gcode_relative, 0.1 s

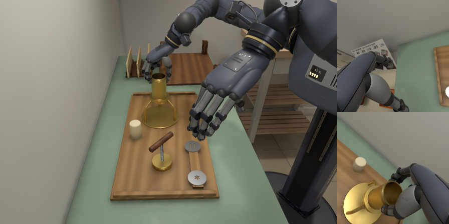R 506 -395 194, -1 0 -100, 92 -38 -1, 50, tips 15 12 125, 24 76 126, 6 77 126, -9 41 57, -21 41 52. L 611 55 340, 0 0 -100, -100 0 0, 96, tips 15 12 123, 21 -106 124, 4 -106 125, -13 -107 122, -28 -104 102. Base. Camera 882 332 622, -41 -71 -58, -86 51 -1

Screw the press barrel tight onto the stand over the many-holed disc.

T1 G91 G1 X0.0 Y0.0 Z0.0 A0.0 B0.0 C0.0 S34.9
T1 M100 (thumb) -1.0 -2.3 1.0
T1 M100 (index) 0.1 -0.1 1.0
T1 M100 (ring) -0.9 0.7 -0.4
